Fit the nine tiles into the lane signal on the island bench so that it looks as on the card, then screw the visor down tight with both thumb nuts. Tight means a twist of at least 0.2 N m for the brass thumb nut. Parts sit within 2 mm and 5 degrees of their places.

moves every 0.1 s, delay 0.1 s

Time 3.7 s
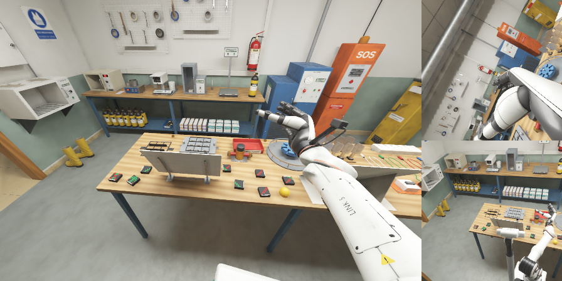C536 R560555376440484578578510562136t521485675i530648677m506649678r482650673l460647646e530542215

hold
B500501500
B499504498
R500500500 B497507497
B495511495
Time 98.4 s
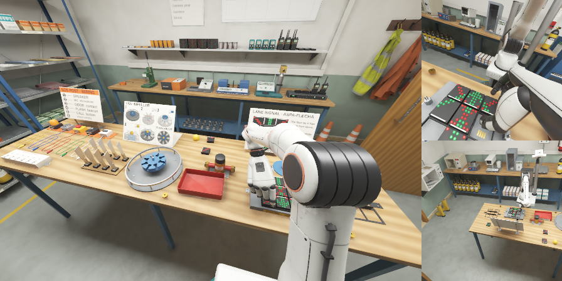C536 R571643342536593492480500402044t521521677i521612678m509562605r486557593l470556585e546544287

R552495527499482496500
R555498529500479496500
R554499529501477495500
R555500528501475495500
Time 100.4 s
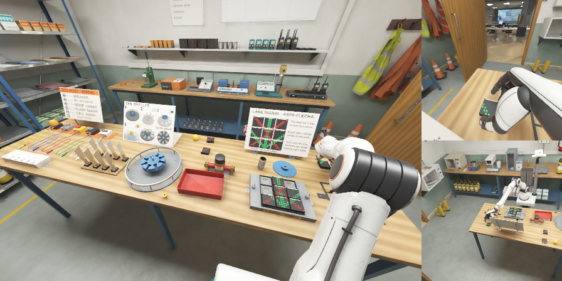C536 R677648401516582555597499475047t521520677i521614678m509562605r486557593l470556585e578557294

R500502499
hold
hold
hold
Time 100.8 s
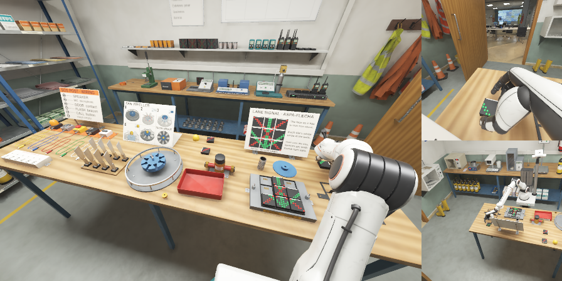C536 R677650402516581556597498475047t521520677i521614678m509562605r486557593l470556585e579557294

hold
R499499499
R498498499
hold
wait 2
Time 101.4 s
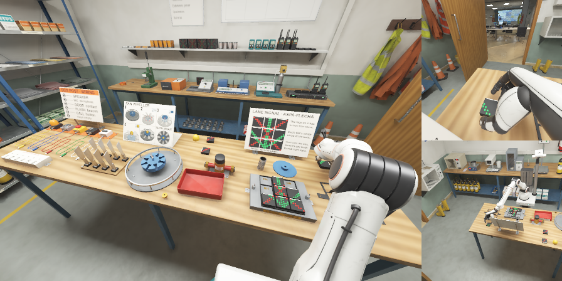C536 R677650402516581557597498475047t521520677i521614678m509562605r486557593l470556585e579557294

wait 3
R501507499
R503514498500499500500t500505500i500497500
R503515498t500510500i500492500
R501510498t500514500i500488500
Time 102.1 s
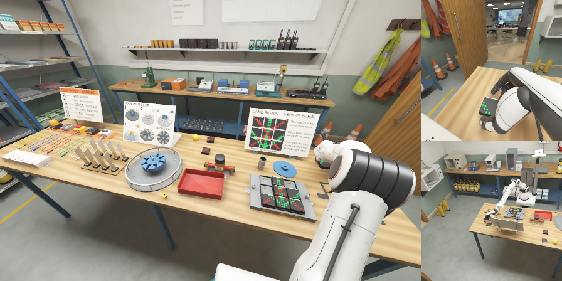C536 R678653402516581556597498476046t521520677i521613678m509562605r486557593l470556585e580559295

R500507499500500499500i500488500
R500503499t500502499i500498500
Rt500506498i501494499m500500497r500501497l500500497
Rt500512497i501488497m500499495r500500496l501500496
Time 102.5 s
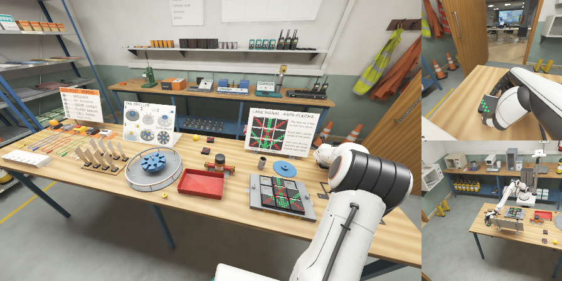C536 R678657402516581557597498476031t522530677i521604678m509562605r486557593l470556585e581560296

Rt500514498i501487498r500500496
Rt500515498i501486498m500500495r500500496l501501496
Rm500500495r500500496
Rr500501496l501501497
